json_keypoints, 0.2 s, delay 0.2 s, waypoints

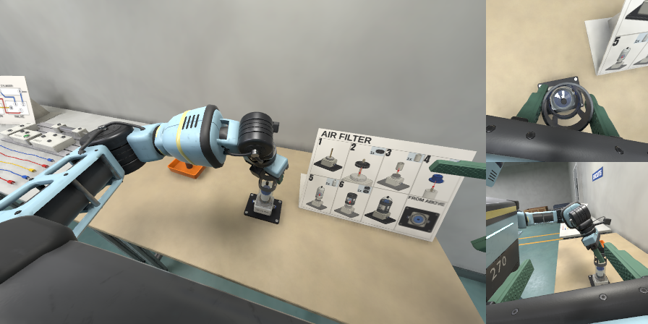R 342 -231 1226, 6 100 -7, 99 -5 9, 110. L 498 33 1042, 40 -18 -90, -43 -90 -1, 58. Base. Head 15 42. Camera 141 22 1409, 71 20 -67, 26 -96 0
{"right": {"points": [334.6, -350.4, 1234.2, 277.1, -227.4, 1219.9, 406.4, -234.3, 1232.3]}, "left": {"points": [450.2, 54.4, 1149.5, 481.0, -2.8, 1041.3, 514.5, 67.9, 1041.7]}, "base": [0.0, 0.0, 0.000], "head": [0.267, 0.736]}

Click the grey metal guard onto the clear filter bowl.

{"right": {"points": [334.6, -350.3, 1234.1, 277.1, -227.3, 1219.9, 406.4, -234.3, 1232.2]}, "left": {"points": [450.3, 55.6, 1142.9, 483.1, 2.8, 1034.7, 512.5, 64.7, 1035.1]}, "base": [-0.1, -0.1, 0.001], "head": [0.265, 0.736]}
